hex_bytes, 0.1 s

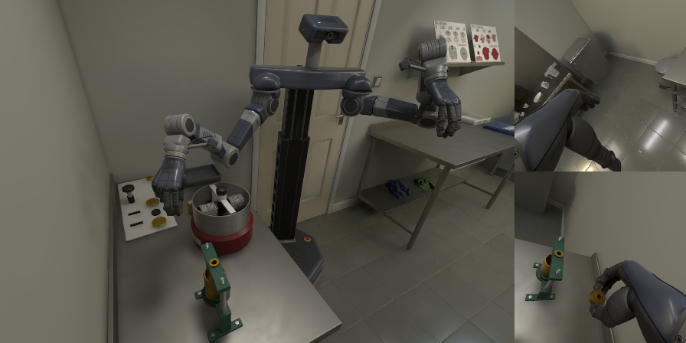R -208 439 550, 0 100 -9, -6 -9 -99, 22, tips 14 29 124, 24 65 125, 6 65 125, -10 43 56, -22 42 51. L 552 236 743, 0 100 0, -12 0 99, 96, tips 15 12 123, 21 -106 124, 4 -106 125, -13 -107 122, -28 -104 102. Base. Camera 734, 2 49 87, 100 -4 0

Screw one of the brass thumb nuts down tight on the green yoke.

8F08A18457EB805767EE08008008008008008008008008008008008008008008007FC800800800800800000800800800800800800800800800800800800800800800800800800
